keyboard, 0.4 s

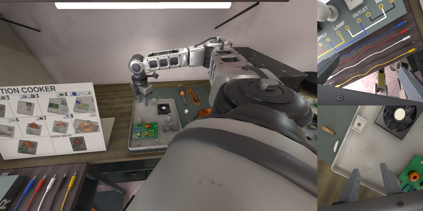R -83 390 417, 0 100 0, 74 0 -67, 39. L -468 203 -90, 0 100 0, 62 0 79, 110. Base. Head -52 45. Camera 1284, 0 71 71, 100 0 0

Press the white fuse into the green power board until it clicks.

R> a14 f1 w55 q29
